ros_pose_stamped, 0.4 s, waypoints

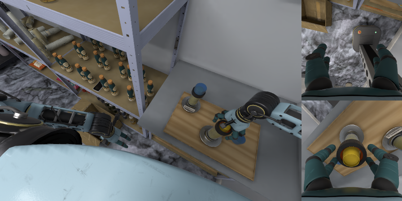R 393 -251 173, 0 0 -100, 75 66 0, 73, tips 19 -45 131, 19 44 131, -19 44 131, -19 -44 131. L 199 239 82, 0 0 -100, 0 -100 0, 112, tips 19 66 131, 19 -66 131, -19 -66 131, -19 66 131. Base. Camera 116 21 727, 48 16 -86, 31 -95 0
right_pose: {position: {x: 0.3925, y: -0.2506, z: 0.1726}, orientation: {x: 0.413, y: 0.911, z: -0.001, w: 0.001}}
right_gripper: {position: 0.0730}
right_thumb: {thumb_x: 0.0187, thumb_y: -0.0447, thumb_z: 0.1307}
right_index: {index_x: 0.0186, index_y: 0.0445, index_z: 0.1313}
right_middle: {middle_x: -0.0186, middle_y: 0.0444, middle_z: 0.1312}
right_ring: {ring_x: -0.0186, ring_y: -0.0443, ring_z: 0.1312}
left_pose: {position: {x: 0.1988, y: 0.2385, z: 0.0822}, orientation: {x: 1.000, y: 0.000, z: -0.001, w: 0.001}}
left_gripper: {position: 0.1117}
left_thumb: {thumb_x: 0.0186, thumb_y: 0.0661, thumb_z: 0.1310}
left_index: {index_x: 0.0186, index_y: -0.0661, index_z: 0.1310}
left_middle: {middle_x: -0.0186, middle_y: -0.0661, middle_z: 0.1310}
left_ring: {ring_x: -0.0186, ring_y: 0.0661, ring_z: 0.1310}
base: {forward: 0.0000, left: 0.0000, turn_left: 0.000}

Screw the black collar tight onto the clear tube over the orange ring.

right_pose: {position: {x: 0.3929, y: -0.2507, z: 0.1725}, orientation: {x: 0.429, y: 0.903, z: -0.001, w: 0.000}}
right_gripper: {position: 0.0496}
right_thumb: {thumb_x: 0.0187, thumb_y: -0.0317, thumb_z: 0.1307}
right_index: {index_x: 0.0186, index_y: 0.0335, index_z: 0.1312}
right_middle: {middle_x: -0.0186, middle_y: 0.0324, middle_z: 0.1312}
right_ring: {ring_x: -0.0186, ring_y: -0.0323, ring_z: 0.1312}
left_pose: {position: {x: 0.1983, y: 0.2383, z: 0.0829}, orientation: {x: 1.000, y: 0.000, z: -0.001, w: 0.001}}
base: {forward: 0.0000, left: -0.0003, turn_left: 0.000}
